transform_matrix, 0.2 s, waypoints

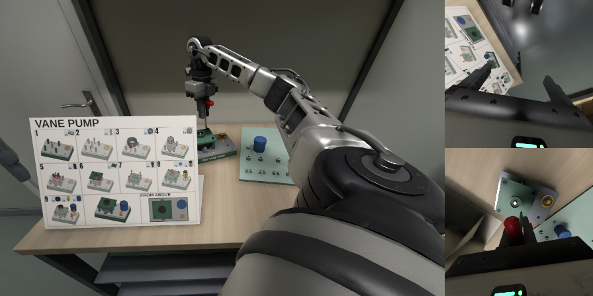R 488 -462 194, 1 1 -100, 1 -100 -1, 17. L 402 39 288, 0 0 -100, 0 100 0, 110. Base. Head -52 36. Camera 94 -69 438, 50 -64 -59, -79 -62 0
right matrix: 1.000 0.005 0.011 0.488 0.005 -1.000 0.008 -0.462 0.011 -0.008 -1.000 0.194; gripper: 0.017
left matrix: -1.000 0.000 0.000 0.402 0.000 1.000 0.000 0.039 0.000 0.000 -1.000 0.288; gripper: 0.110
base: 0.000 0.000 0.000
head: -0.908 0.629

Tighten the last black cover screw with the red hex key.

right matrix: 0.880 0.474 0.008 0.502 0.474 -0.881 0.001 -0.458 0.007 0.003 -1.000 0.194; gripper: 0.000
head: -0.907 0.629
